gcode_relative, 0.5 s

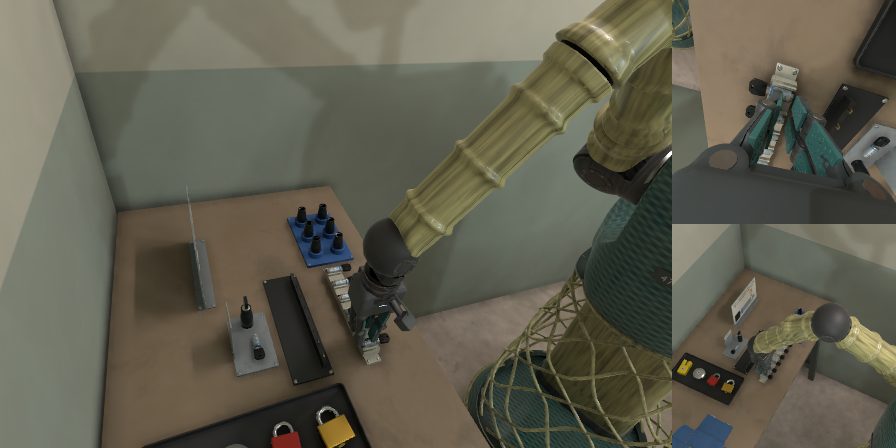R 685 -292 55, -4 -13 -99, 96 -29 0, 16. Base. Camera 1059 39 676, -51 -60 -61, -80 59 9

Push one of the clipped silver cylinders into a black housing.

G91 G1 X2.1 Y-1.2 Z6.8 A0.0 B0.0 C0.0 S8.0
